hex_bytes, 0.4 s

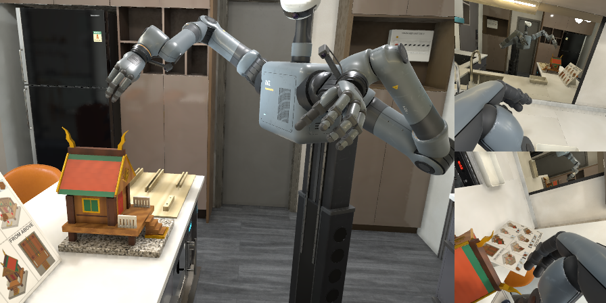R -335 135 1100, -59 81 -1, 1 -1 -100, 41, tips 17 18 123, 26 75 125, 6 75 124, -13 40 67. L 168 131 663, -71 66 -25, -23 13 97, 96, tips 17 13 122, 29 -106 123, 6 -107 125, -18 -107 121. Base. Camera 1493, 1 27 96, 100 -3 0

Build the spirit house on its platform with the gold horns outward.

done
